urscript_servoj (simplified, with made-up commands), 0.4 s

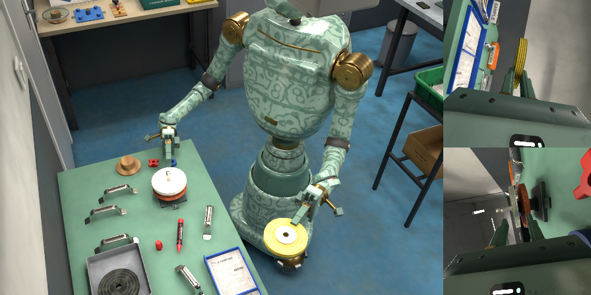R joints 5 23 -4 89 119 -47 11, 516 -214 82, 72 69 -11, -3 -13 -99, 38. L joints 5 1 18 112 45 -30 65, 551 347 203, 100 4 0, 0 0 100, 13. Torso joints 374. Base. Camera 1263 638 1220, -57 -45 -69, -62 78 0
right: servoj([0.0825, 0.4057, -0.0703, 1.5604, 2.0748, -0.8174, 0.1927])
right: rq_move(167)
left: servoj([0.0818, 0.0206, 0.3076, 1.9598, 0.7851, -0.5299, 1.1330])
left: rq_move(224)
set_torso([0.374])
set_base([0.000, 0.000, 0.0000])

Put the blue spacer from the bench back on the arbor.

right: servoj([0.2874, 0.6792, -0.3095, 1.5690, 1.8226, -0.9387, 0.4978])
right: rq_move(125)
left: servoj([0.0808, 0.0216, 0.3064, 1.9593, 0.7862, -0.5243, 1.1301])
left: rq_move(254)
set_base([0.000, 0.000, 0.0005])
